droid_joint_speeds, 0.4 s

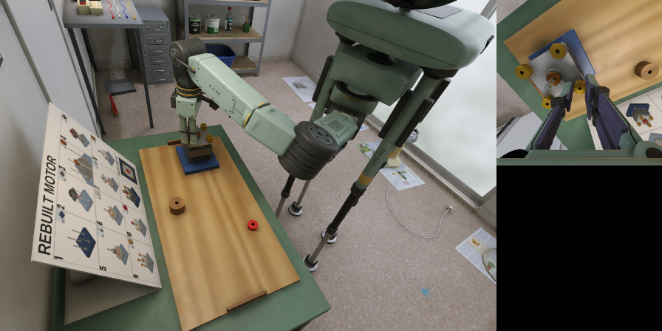R joints -15 103 77 103 74 100 139, 601 -300 144, 0 0 -100, 77 64 0, 19. Torso joints 571. Base. Camera 975 207 646, -58 -42 -69, -68 72 14

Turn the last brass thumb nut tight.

[0.01, -0.05, -0.04, 0.00, 0.03, 0.05, 0.57, 0.89, 0.000, 0.000, 0.000, 0.000]
